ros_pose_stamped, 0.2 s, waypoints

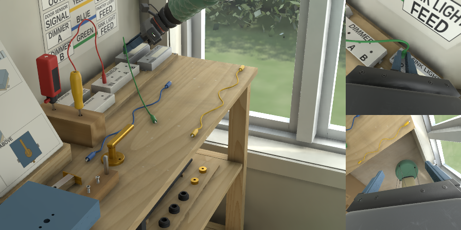R 637 -70 341, 0 0 -100, 0 -100 0, 110. L 1083 101 70, 55 61 -57, 73 -68 -1, 12. Camera -252 1356 795, 59 -65 -48, -75 -66 -2
right_pose: {position: {x: 0.6373, y: -0.0703, z: 0.3405}, orientation: {x: -1.000, y: 0.001, z: 0.001, w: 0.000}}
right_gripper: {position: 0.1100}
left_pose: {position: {x: 1.0829, y: 0.1011, z: 0.0698}, orientation: {x: -0.813, y: -0.354, z: -0.421, w: 0.189}}
left_gripper: {position: 0.0117}

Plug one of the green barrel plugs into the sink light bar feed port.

right_pose: {position: {x: 0.6376, y: -0.0701, z: 0.3405}, orientation: {x: -1.000, y: 0.001, z: 0.000, w: 0.000}}
left_pose: {position: {x: 1.0829, y: 0.1010, z: 0.0638}, orientation: {x: -0.814, y: -0.354, z: -0.421, w: 0.189}}
left_gripper: {position: 0.0000}
